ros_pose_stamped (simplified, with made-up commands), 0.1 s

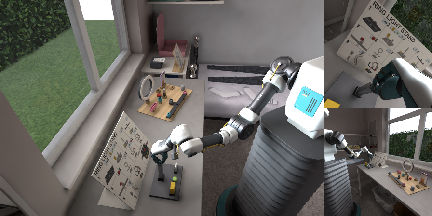R 647 -221 173, 0 0 -100, 81 -59 1, 1, tips 16 38 125, 21 54 126, 5 53 125, -10 41 66, -22 39 60. Base. Camera 866 355 1002, -31 -72 -63, -90 42 -4
pose: {position: {x: 0.6467, y: -0.2208, z: 0.1732}, orientation: {x: 0.892, y: 0.452, z: 0.001, w: 0.003}}
gripper: {position: 0.0010}
thumb: {thumb_x: 0.0162, thumb_y: 0.0378, thumb_z: 0.1249}
index: {index_x: 0.0208, index_y: 0.0541, index_z: 0.1255}
middle: {middle_x: 0.0045, middle_y: 0.0535, middle_z: 0.1253}
ring: {ring_x: -0.0096, ring_y: 0.0405, ring_z: 0.0657}
little: {little_x: -0.0216, little_y: 0.0391, little_z: 0.0598}
base: {forward: 0.0000, left: 0.0000, turn_left: 0.000}

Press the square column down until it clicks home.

pose: {position: {x: 0.6464, y: -0.2208, z: 0.1694}, orientation: {x: 0.892, y: 0.452, z: 0.000, w: 0.001}}
gripper: {position: 0.0001}
thumb: {thumb_x: 0.0131, thumb_y: 0.0418, thumb_z: 0.1229}
index: {index_x: 0.0208, index_y: 0.0540, index_z: 0.1255}
middle: {middle_x: 0.0047, middle_y: 0.0537, middle_z: 0.1260}
little: {little_x: -0.0214, little_y: 0.0391, little_z: 0.0599}
base: {forward: 0.0000, left: -0.0002, turn_left: 0.000}
